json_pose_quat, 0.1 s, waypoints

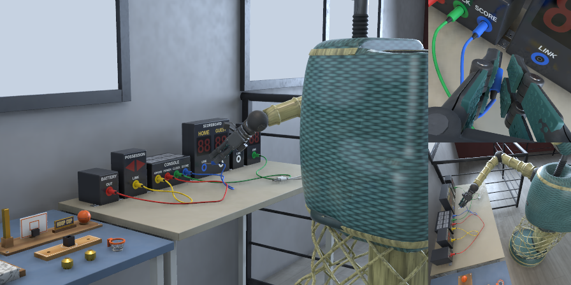R 832 -165 110, 65 37 -66, 49 -87 0, 14. Base. Camera -849 1317 515, 74 -65 -15, -66 -75 0
{"arm": {"position": [0.832, -0.165, 0.110], "rotation": [0.105, -0.882, -0.233, -0.396], "gripper": 0.014}, "base": [0.000, 0.000, 0.000]}

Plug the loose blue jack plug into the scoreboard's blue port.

{"arm": {"position": [0.848, -0.194, 0.093], "rotation": [0.059, -0.901, -0.132, -0.408], "gripper": 0.000}}
